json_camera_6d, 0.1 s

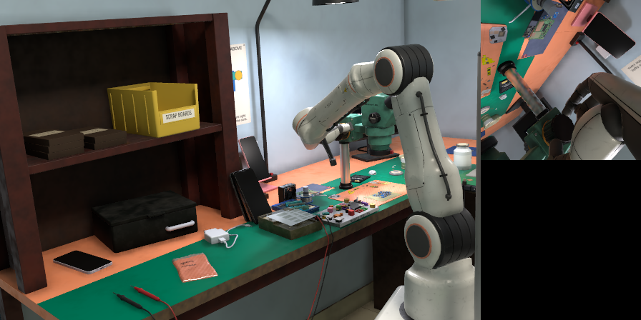R 317 -89 1872, 75 -19 63, -58 25 77, 28, tips 23 32 156, 24 98 156, 9 64 89, -14 61 79, -31 59 72. Camera 560, -8 -97 -22
{"arm": {"position": [0.317, -0.089, 1.872], "rotation": [0.307, 0.949, -0.079, -0.583, 0.252, 0.773], "gripper": 0.028, "thumb": [0.023, 0.032, 0.156], "index": [0.024, 0.098, 0.156], "middle": [0.009, 0.064, 0.089], "ring": [-0.014, 0.061, 0.079], "little": [-0.031, 0.059, 0.072]}}

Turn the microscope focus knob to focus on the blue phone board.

{"arm": {"position": [0.315, -0.090, 1.870], "rotation": [0.305, 0.949, -0.076, -0.580, 0.249, 0.776], "gripper": 0.013, "thumb": [0.024, 0.048, 0.150], "index": [0.026, 0.084, 0.151], "middle": [0.009, 0.063, 0.090], "ring": [-0.015, 0.061, 0.079], "little": [-0.030, 0.059, 0.073]}}
